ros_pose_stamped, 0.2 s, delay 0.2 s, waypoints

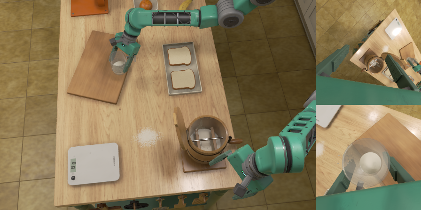R 414 -563 133, 58 -4 -82, -2 -100 3, 77. L 625 109 456, 27 -29 -92, -26 -94 22, 104. Base. Camera 905 112 1402, -32 -29 -90, -64 76 -2
right_pose: {position: {x: 0.4142, y: -0.5630, z: 0.1327}, orientation: {x: 0.953, y: -0.006, z: 0.302, w: 0.018}}
right_gripper: {position: 0.0766}
left_pose: {position: {x: 0.6246, y: 0.1086, z: 0.4563}, orientation: {x: 0.973, y: -0.113, z: 0.153, w: 0.133}}
left_gripper: {position: 0.1040}
base: {forward: 0.0000, left: 0.0000, turn_left: 0.000}

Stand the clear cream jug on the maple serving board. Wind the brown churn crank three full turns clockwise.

right_pose: {position: {x: 0.4393, y: -0.6125, z: 0.1196}, orientation: {x: 0.955, y: 0.008, z: 0.296, w: 0.031}}
right_gripper: {position: 0.0670}
left_pose: {position: {x: 0.6247, y: 0.1085, z: 0.4563}, orientation: {x: 0.973, y: -0.113, z: 0.152, w: 0.133}}
base: {forward: 0.0000, left: -0.0003, turn_left: 0.000}
